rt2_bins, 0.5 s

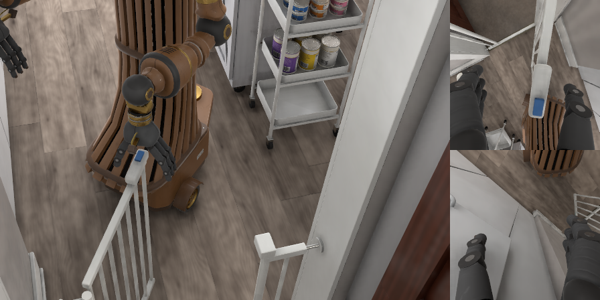R 348 -237 837, 0 0 -100, 0 100 0, 126, tips 0 -75 145, 23 74 147, 0 74 147, -23 74 147. L 434 324 794, 17 14 -98, 27 -96 -9, 126, tips 0 76 145, 23 -74 147, 0 -74 147, -23 -74 147. Camera 1265 957 2075, -59 -28 -76, -49 87 5

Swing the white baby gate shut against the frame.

0 128 128 128 128 128 128 0 128 128 128 128 128 128 128 128 128 128 128 128 121 170 112 138 133 112 0 128 128 128 128 128 128 128 128 128 128 128 128
